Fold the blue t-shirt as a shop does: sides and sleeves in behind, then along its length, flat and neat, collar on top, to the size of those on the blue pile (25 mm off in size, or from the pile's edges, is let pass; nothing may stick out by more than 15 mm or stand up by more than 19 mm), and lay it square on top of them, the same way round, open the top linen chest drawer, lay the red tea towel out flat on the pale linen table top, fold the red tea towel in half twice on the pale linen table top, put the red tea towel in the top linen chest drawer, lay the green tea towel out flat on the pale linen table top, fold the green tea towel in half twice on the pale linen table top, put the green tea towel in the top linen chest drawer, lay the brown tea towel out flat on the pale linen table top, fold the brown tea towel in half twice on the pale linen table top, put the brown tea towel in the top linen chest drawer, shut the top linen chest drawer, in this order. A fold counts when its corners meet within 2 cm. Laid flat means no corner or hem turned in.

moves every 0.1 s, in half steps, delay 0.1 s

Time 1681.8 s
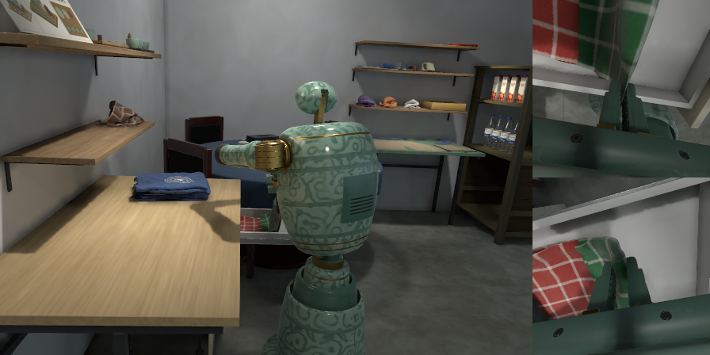C515 R523665750505600501600495503014e593603743 L525665698505600501600495503005e463589663

R521518501499500504500 L521518501500500506500
R520518499500500506500 L523520499
R520520499500500506500 L523520499502500504500
R521520501500500506500 L521518501500500506500
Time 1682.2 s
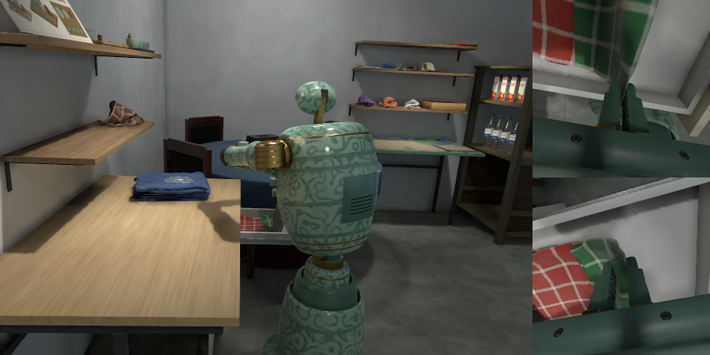C515 R528669750501600500600499504014e599606743 L530669698502600501600498503005e468591666

R521520501 L521520501500500506500
R521520501502500504500 L520522499
R523522499500500506500 L521522498500500503500
R523522499500500506500 L523522499500500506500
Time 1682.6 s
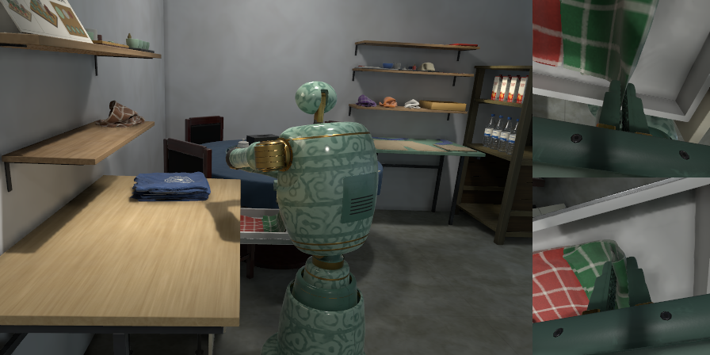C515 R532674751498600500600502504014e605608742 L534674698498600501600502503005e474594668

R523524499499500504500 L523522499500500506500
R520522499499500504500 L521522501502500504500
R513514501500500503500 L513514501
hold
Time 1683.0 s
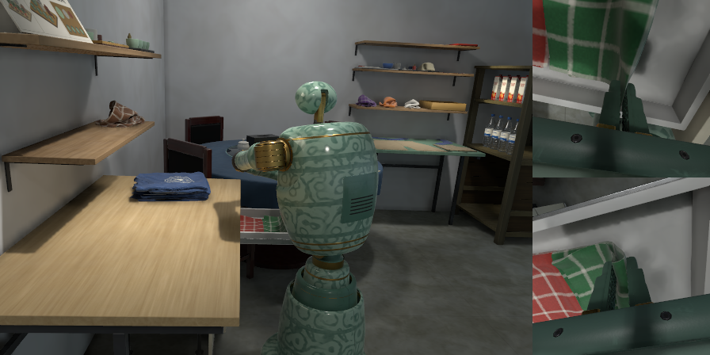C515 R536678751495600500600505504014e609610741 L538678699495600501600505503005e480596670

hold
hold
R493478502 L493476502
R485456505 L486456506
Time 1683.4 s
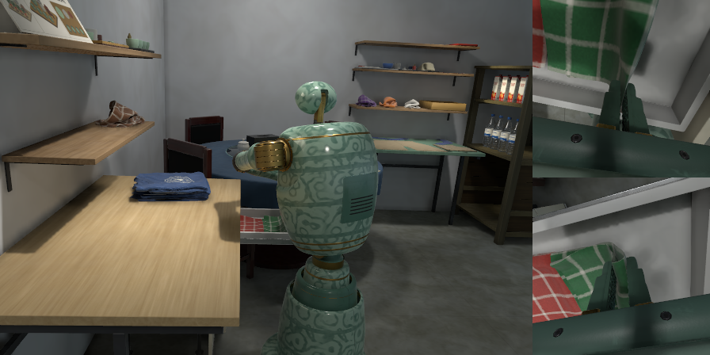C515 R536677751495600500600505504014e609610741 L538677699495600501600505503005e479595670

R479446505501500499500 L480448506499500499500
R479450505500500497500 L477450503
R476450505 L473450502
R472450504500500497500 L470450502
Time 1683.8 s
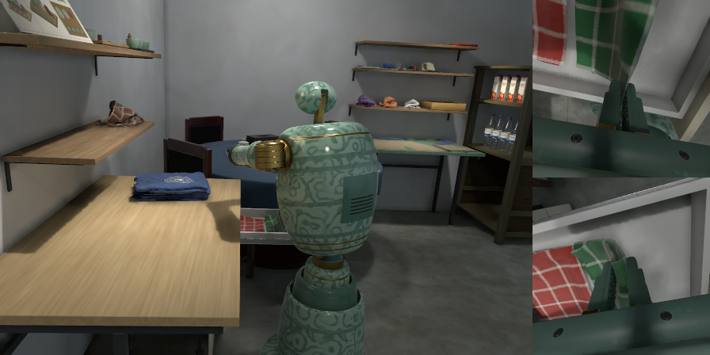C515 R531666752496600500600504504014e605605743 L533666700496600501600504503005e473588669

R467450499 L467450499500500497500
R465450497500500497500 L466450498
R462448497500500497500 L460450498500500497500
R458450498501500496500 L458450498
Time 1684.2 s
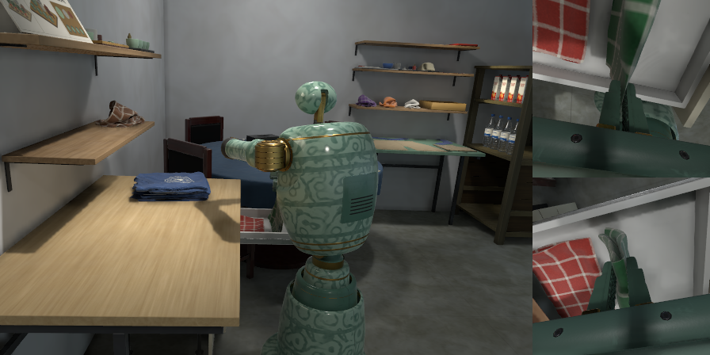C515 R523655752498600500600502504014e597599745 L525655700498600501600502503005e465580666

R455458498 L455458496500498497500
R452468496500500497500 L453468497498500496500e458488471
R452478496498500496500 L450480497498500496500e458498469
R449486498500500494500 L448486497498500496500e458502466
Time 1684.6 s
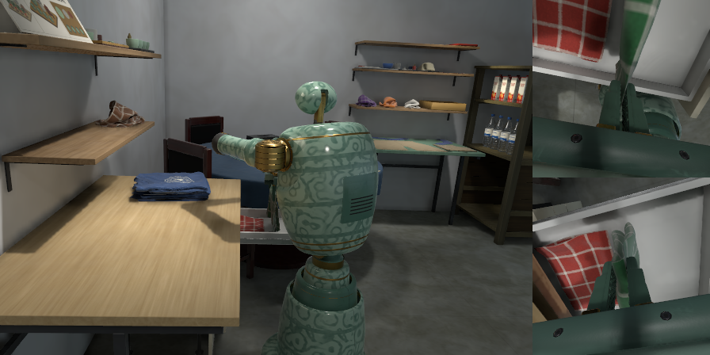C515 R513648752501600499600499504014e585595745 L515649699501600501600499503005e456577660

R446490499503500494500 L446490499500500494500
R445492497503500494500 L445492497500500494500
R449492496501500496500 L450494497500500494500
R456494497501500496500 L456496497500500494500
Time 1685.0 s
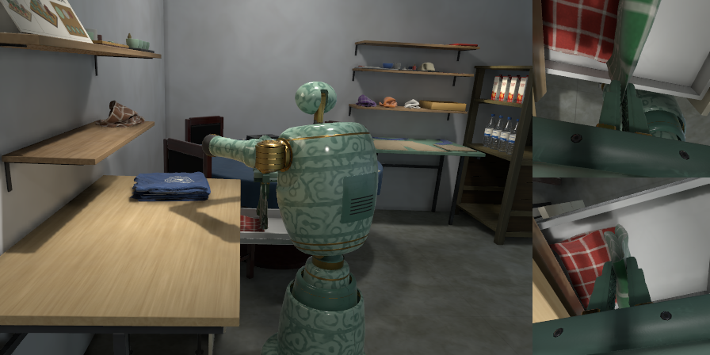C515 R502647751505600500600495504014e570592740 L504647699506600501600494503005e448577652

R462498500501500496500 L460498498501500496500
R465500500501500496500 L465500500501500496500
R469502498501500496500 L469502498500500494500
R472502498501500496500 L472504498
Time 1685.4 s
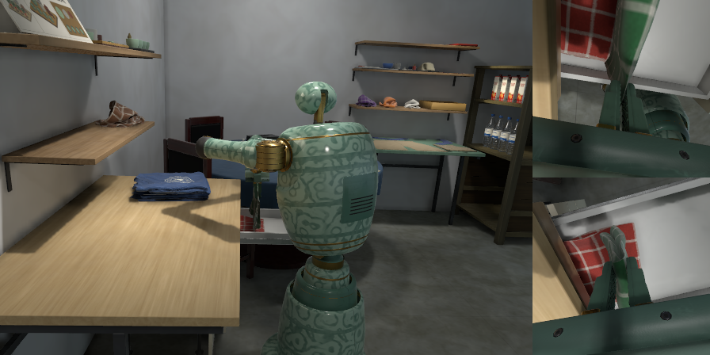C515 R494647751509600500599491504014e560591735 L496647699509600501600491503005e443579646

R473504499501500496500 L474504498501500496500
R476506499501500496500 L477506498501500496500
R480508498501500496500 L482508499500500494500
R486508498 L486510500
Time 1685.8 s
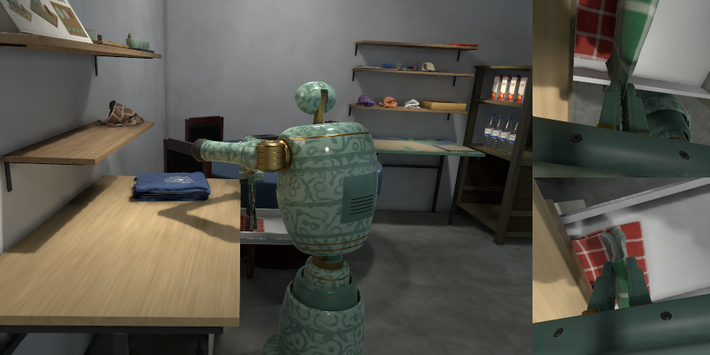C515 R489649751513599500599487504014e550590727 L491649699513599501599487503005e440581642

R493506499501500499500
L499500499501500499500
hold
hold
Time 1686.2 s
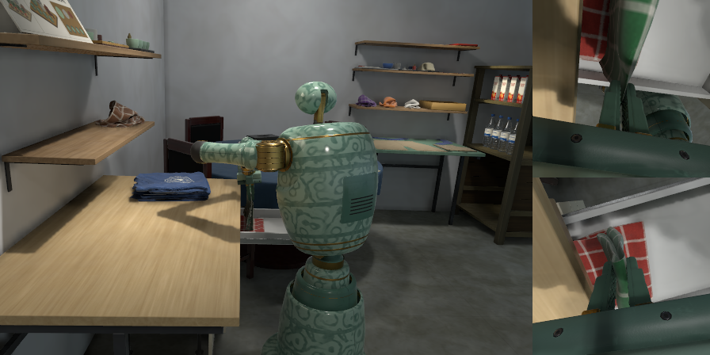C515 R488650751514599501599486504014e548589725 L490649699514599501599486503005e440582641

hold
hold
hold
L503498500
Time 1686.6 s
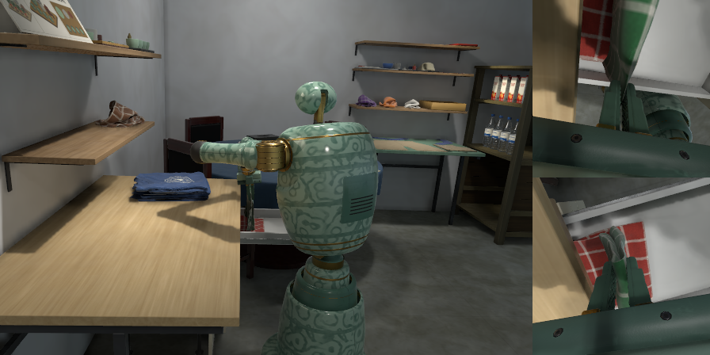C515 R488650751514599501599486504014e548589725 L490649699514599501599486503005e440582641

R500498500
hold
hold
hold
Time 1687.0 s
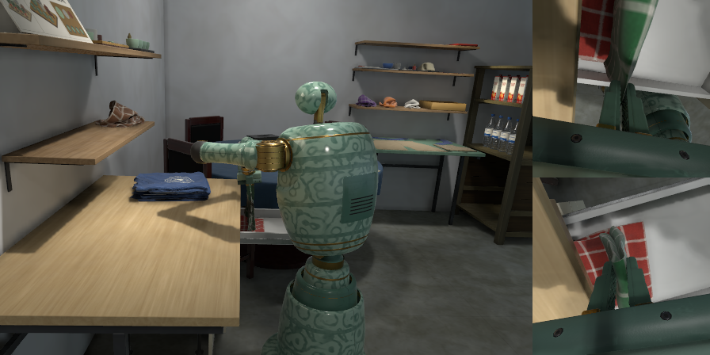C515 R488649751514599501599486504014e548589725 L490649699514599501599486503005e440582641

hold
hold
hold
hold
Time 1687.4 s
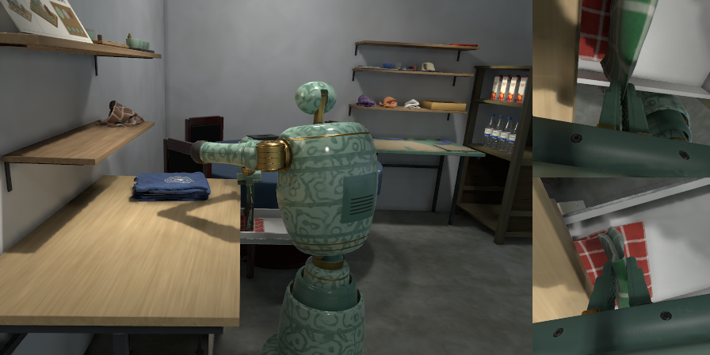C515 R488649751514599501599486504014e548589725 L490649699514599501599486503005e440582641

hold
hold
hold
hold
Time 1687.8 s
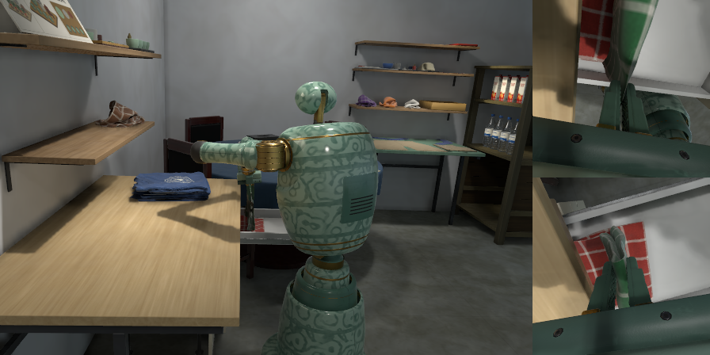C515 R488649751514599501599486504014e548589725 L490649699514599501599486503005e440582641

hold
hold
hold
hold
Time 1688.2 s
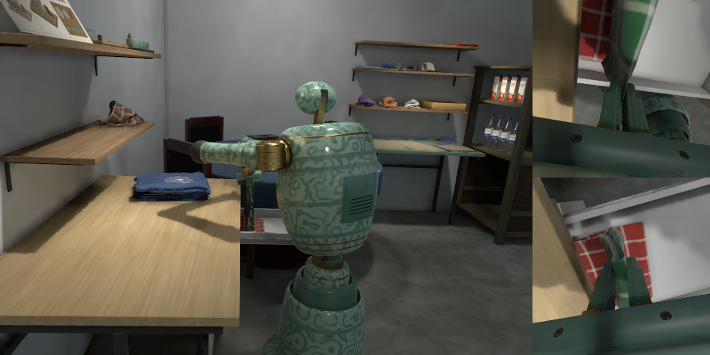C515 R488649751514599501599486504014e548589725 L490649699514599501599486503005e440582641

hold
hold
hold
hold
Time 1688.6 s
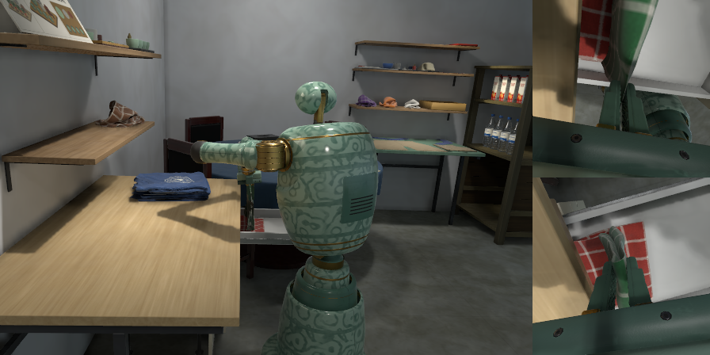C515 R488649751514599501599486504014e548589725 L490649699514599501599486503005e440582641

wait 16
R506506500 L506506500
R511512500500500497500 L511512500500500497500
R516514498 L514514500
R517514500 L517512500500500497500
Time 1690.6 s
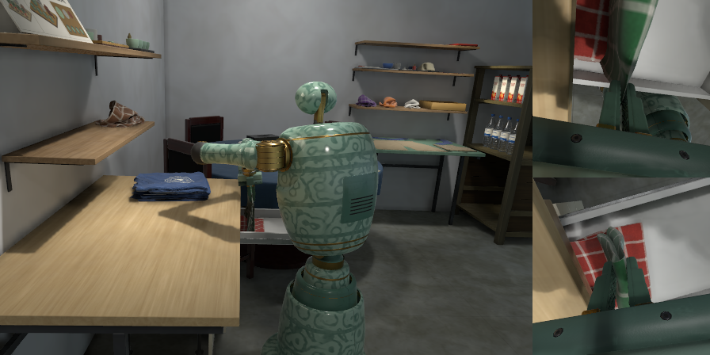C515 R490652751515599501599485504014e550591726 L492652699515599501599485503005e441584642

R520512499500500497500 L520510499
R520508499 L521510501
R523506499 L523508499500500497500
R524508501 L524508498
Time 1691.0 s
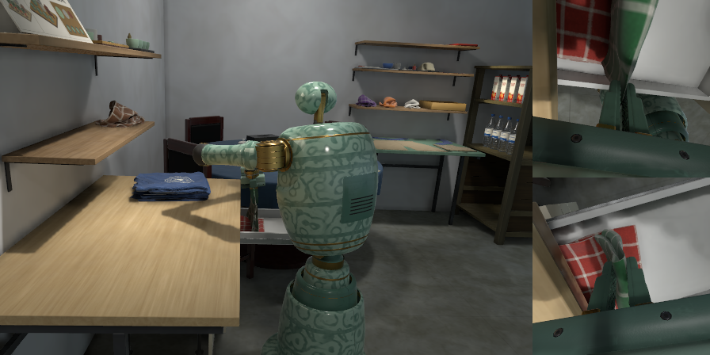C515 R494654751516599501599484504014e554593730 L496654699516599501599484503005e442585644

R527508501500502497500 L525508499
R527506501 L527506501501500499500
R525506499500500500500 L527506501
R525506499500500503500 L525506499500500500500
